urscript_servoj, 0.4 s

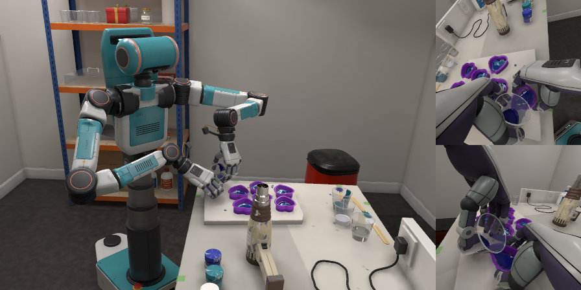R joints 51 35 -74 129 -160 64 -92, 417 73 845, -2 53 -84, 98 18 9, 49, tips 15 15 122, 21 80 123, 4 76 123, -12 73 120, -27 74 107. L joints 82 53 -81 128 71 -83 74, 406 117 889, -40 -8 -91, -92 7 40, 56, tips 16 -9 123, 21 -82 123, 4 -78 124, -12 -75 120, -28 -73 108. Torso joints 344. Camera 1365 -784 1505, -69 63 -35, 67 74 2
servoj([0.8893, 0.6152, -1.2843, 2.2534, -2.7989, 1.1173, -1.5985]) # right
rq_move(122) # right
set_thumb([0.015, 0.015, 0.122]) # right
set_index([0.021, 0.080, 0.123]) # right
set_middle([0.004, 0.076, 0.123]) # right
set_ring([-0.012, 0.073, 0.120]) # right
set_little([-0.027, 0.074, 0.107]) # right
servoj([1.4311, 0.9253, -1.4222, 2.2402, 1.2410, -1.4569, 1.2841]) # left
rq_move(101) # left
set_thumb([0.016, -0.009, 0.123]) # left
set_index([0.021, -0.082, 0.123]) # left
set_middle([0.004, -0.078, 0.124]) # left
set_ring([-0.012, -0.075, 0.120]) # left
set_little([-0.028, -0.073, 0.108]) # left
set_torso([0.344])

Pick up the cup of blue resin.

rq_move(110) # right
set_thumb([0.015, 0.012, 0.122]) # right
set_index([0.021, 0.083, 0.123]) # right
set_middle([0.004, 0.079, 0.123]) # right
set_ring([-0.012, 0.076, 0.120]) # right
set_little([-0.028, 0.077, 0.107]) # right
rq_move(141) # left
set_thumb([0.014, -0.019, 0.121]) # left
set_index([0.021, -0.077, 0.123]) # left
set_middle([0.004, -0.069, 0.123]) # left
set_ring([-0.012, -0.074, 0.120]) # left
